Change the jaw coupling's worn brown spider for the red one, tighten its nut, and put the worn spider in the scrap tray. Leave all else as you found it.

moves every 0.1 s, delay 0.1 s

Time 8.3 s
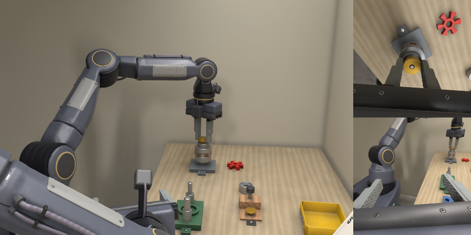C517 R478589421477512597597498523110e429536352 L521615571500600500581500442032e443553557

L498499500500457500500e503497496
L499499500500450501500
L499499500500446500500
L499499500501446500500
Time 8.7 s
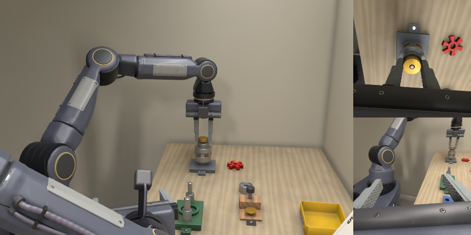C517 R478589420477512597597498523110e428537352 L520615571500600500600500499031e444551555

L499499500500446500500e503495495
L499499500500447500500
L499499500500446500500
L499499500500446500500
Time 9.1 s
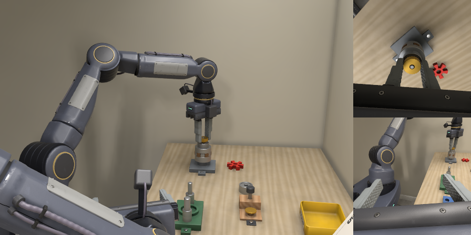C517 R478589420477512597597498523110e429536352 L520615571500600500570500571030e445548552

L499499500500447500500
L499499500500446500500e503497496
L499499500500446500500
L499499501500445500500
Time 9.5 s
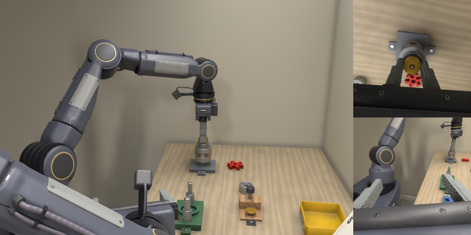C517 R478589420477512597597498523110e429536352 L520615571500600500498500600030e446545549

L499499501500446500500
L499499501500446500500
L499499501500447500500
L499499501500446500500e503499497
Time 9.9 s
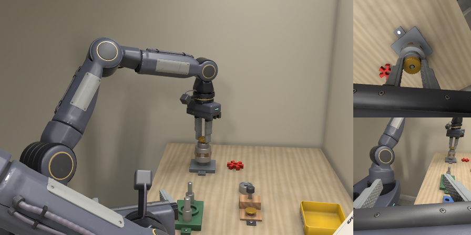C517 R478589420477512597597498523110e429536352 L520615571500600500427500568030e447543546

L499500501500445500500
L499500501500445500500
L499500501500447500500
L499500501500446500500
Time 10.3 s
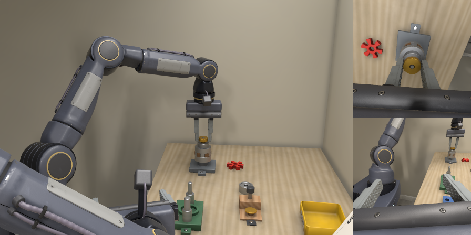C517 R478589420477512597597498523110e429536352 L521615571500600500400500494030e448542544

L499500501500446500500
L499500501500445500500e503499496
L498500501500447500500
L498500501500449500510
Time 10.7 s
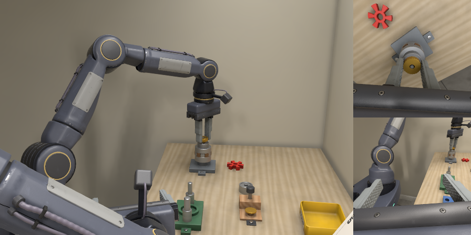C517 R478589420477512597597498523110e429536352 L521615571500600500435500424030e449541541

L498500501500461500500
L498500501500476500500
L498500501500488500500
L499499499500496500500
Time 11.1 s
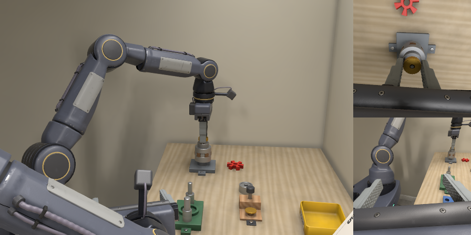C517 R478589420477512597597498523110e428536352 L520615571500600500488500401039e450540539

L499499499
hold
hold
hold
L499499499500512500500
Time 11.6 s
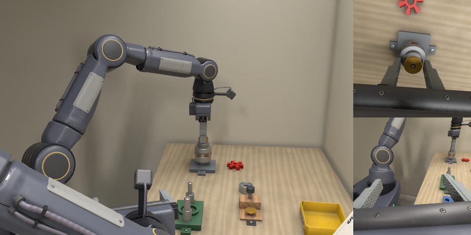C517 R478589421477512597597498523110e428536352 L520615571500600500492500400040e450540539

L499499499500525500500
L499499500500540500500e498503507
L499499499500550500500
L499500499500554500500
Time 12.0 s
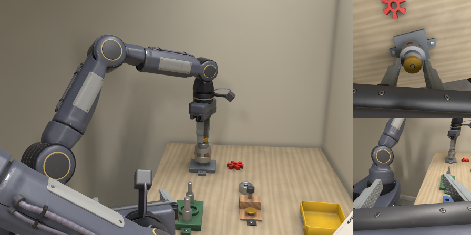C517 R478589420477512597597498523110e428536352 L520615571500600500450500414040e450540541

L499500499500556500500
L499499500500555500500
L499499500500555500500e497505508
L499499499500557500500
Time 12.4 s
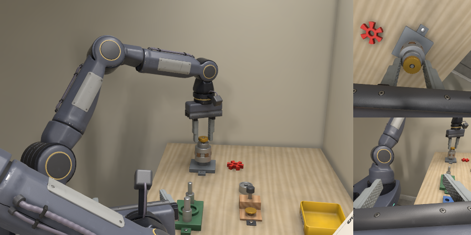C517 R478589420477512597597498523110e429536352 L520615571500600500402500478040e449541543

L499499499500557500500
L499499499500555500500
L499499499500555500500e497506508
L499499500500556500500
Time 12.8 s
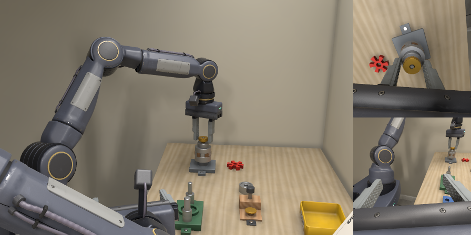C517 R478589420477512597597498523110e429536352 L520615571500600500418500557040e447543545

L499499500500556500500
L499499499500555500500
L498500499500555500500
L499500499500556500500e497506509
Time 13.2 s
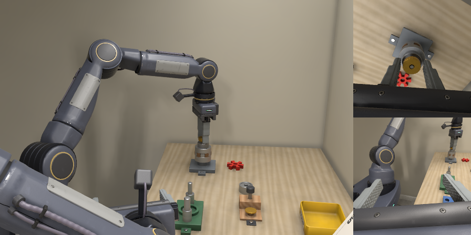C517 R478589421477512597597498523110e428536352 L520615571500600500487500599040e446545548

L499499500500557500500
L499499500500556500500
L499499499500556500500
L499499499500555500500e498508507
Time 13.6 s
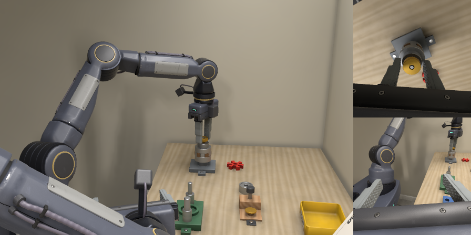C517 R478589421477512597597498523110e429536352 L520616571500600500565500576040e445547552

L499499499500556500500
L499499500500555500500
L499499499500556500500
L499499499500555499500e497508509
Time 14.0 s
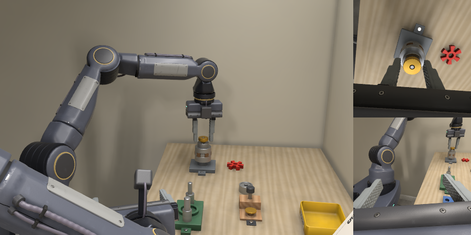C517 R478589421477512597597498523110e428536352 L521616571499600500600501503040e444550554

L499499499500553499460
L498499500500542500500
L499499499500526500500
L499499500500512500500
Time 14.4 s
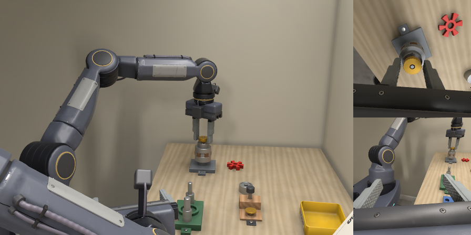C517 R478589421477512597597498523110e429536352 L520616571500600500579500439040e443553557

hold
hold
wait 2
L499499500500488500500
L499499500500475500500
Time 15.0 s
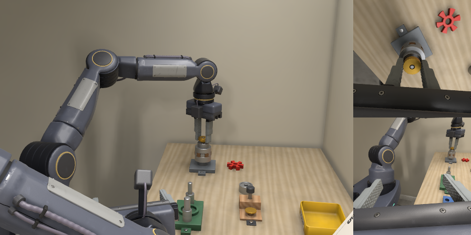C517 R478589420477512597597498523110e429536352 L520616571500600500576500435030e443553558

L499499500500461500500e501496496
L499499500501451500500
L499499500501446500500
L499499500500444500500
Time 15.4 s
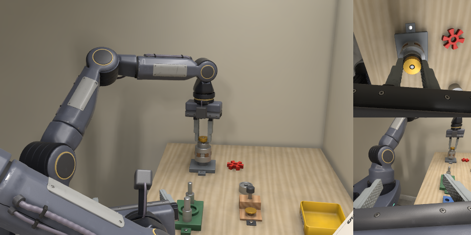C517 R478589420477512597597498523110e429536352 L520616571500600500598500483030e444551556

L499499500500444500500e502496495
L498499500500444500500
L498499500500444500500
L498499500500443500500
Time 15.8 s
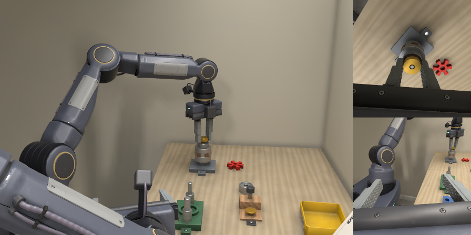C517 R478589420477512597597498523110e429536352 L521616571500600500580500560030e444548553

L498499500500444500500
L498499499500444500500e503496495
L498499499500444500500
L498499499500444500500
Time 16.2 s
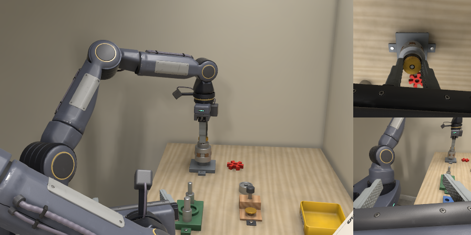C517 R478589420477512597597498523110e429536352 L521615571500600500509500600030e446546550

L498499499500444500500
L498499499500444500500
L498499499500443500500e503498496
L498499499500444500500
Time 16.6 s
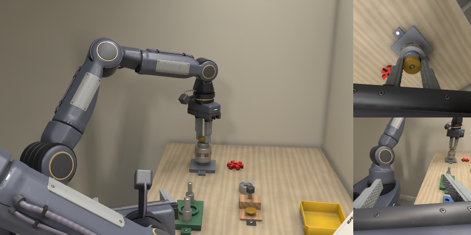C517 R478589421477512597597498523110e429536352 L521615571500600500432500573030e447543546

L498499499500445500500
L498499499500445500500
L499499499500445500500
L499499499500443500500
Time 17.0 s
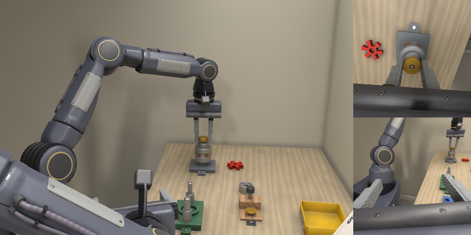C517 R478589421477512597597498523110e428536352 L520615571500600500400500499030e448542544

L499499499500444500500e502498496
L499499499500444500500
L499499499500445500500
L499499499500445500510
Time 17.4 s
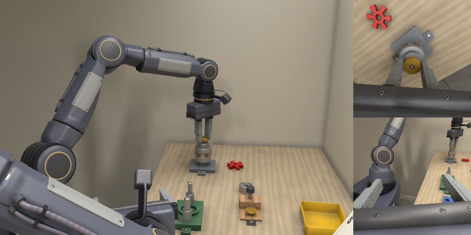C517 R478589421477512597597498523110e429536352 L520615571500600500433500426030e449541542

L499499499500460500500
L499499499500475500500
L499499499500488500500
hold
